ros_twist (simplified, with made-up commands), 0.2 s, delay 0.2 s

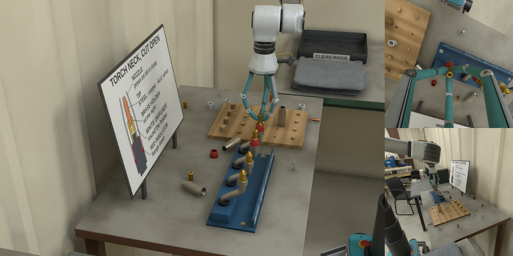R 477 97 170, 1 2 -100, 20 98 2, 10, tips 0 -9 200, 10 6 199, -11 6 199. Base. Camera 394 1449 869, 18 -86 -48, -98 -20 -2

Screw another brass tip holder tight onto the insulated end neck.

twist: {linear: {x: -0.001, y: 0.006, z: 0.000}, angular: {x: 0.00, y: 0.01, z: -2.22}}
gripper: {position: 0.000}
thumb: {thumb_x: 0.000, thumb_y: 0.000, thumb_z: 0.000}
index: {index_x: 0.000, index_y: 0.000, index_z: 0.000}
middle: {middle_x: 0.000, middle_y: 0.000, middle_z: 0.000}
cmd_vel: {linear: {x: 0.000, y: 0.000}, angular: {z: 0.00}}
